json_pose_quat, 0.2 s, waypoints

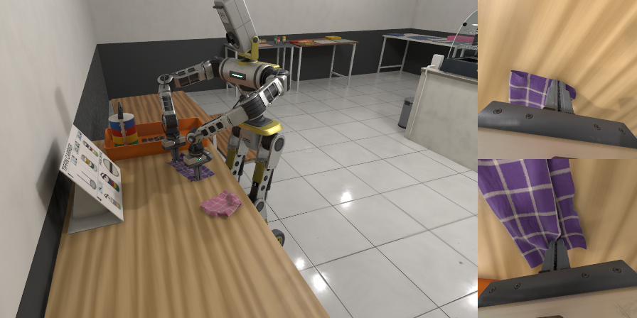R 450 -110 14, 0 0 -100, 100 -9 0, 2. L 473 111 15, 0 0 -100, 100 -9 0, 2. Base. Camera 1171 1106 760, -61 -63 -48, -72 70 0
{"right": {"position": [0.450, -0.110, 0.014], "rotation": [0.002, -0.739, -0.673, 0.001], "gripper": 0.002}, "left": {"position": [0.473, 0.111, 0.015], "rotation": [0.002, -0.737, -0.676, 0.001], "gripper": 0.002}, "base": [0.000, 0.000, 0.000]}

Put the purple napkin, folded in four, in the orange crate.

{"right": {"position": [0.454, -0.111, 0.012], "rotation": [0.002, -0.737, -0.675, 0.001], "gripper": 0.011}, "left": {"position": [0.477, 0.111, 0.013], "gripper": 0.007}}
